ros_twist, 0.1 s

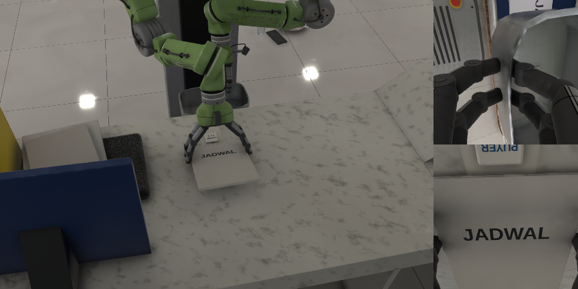R 489 -49 793, 34 0 -94, 0 100 0, 126, tips 18 -80 142, 18 81 142, -18 81 142, -18 -80 143. L 165 33 731, 35 -2 -94, 93 -7 35, 0, tips 18 3 145, 18 -11 144, -18 -9 145, -18 4 145. Camera 1248 -201 1663, -67 13 -73, 19 98 0

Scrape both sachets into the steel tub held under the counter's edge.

right_twist: {linear: {x: -0.171, y: -0.007, z: 0.006}, angular: {x: 0.00, y: 0.00, z: 0.00}}
right_gripper: {position: 0.126}
right_thumb: {thumb_x: 0.000, thumb_y: 0.000, thumb_z: 0.000}
right_index: {index_x: 0.000, index_y: 0.000, index_z: 0.000}
right_middle: {middle_x: 0.000, middle_y: 0.000, middle_z: 0.000}
right_ring: {ring_x: 0.000, ring_y: 0.000, ring_z: 0.000}
left_twist: {linear: {x: 0.000, y: 0.000, z: 0.000}, angular: {x: 0.00, y: 0.00, z: 0.00}}
left_gripper: {position: 0.000}
left_thumb: {thumb_x: 0.000, thumb_y: 0.000, thumb_z: 0.000}
left_index: {index_x: 0.000, index_y: 0.000, index_z: 0.000}
left_middle: {middle_x: 0.000, middle_y: 0.000, middle_z: 0.000}
left_ring: {ring_x: 0.000, ring_y: 0.000, ring_z: 0.000}
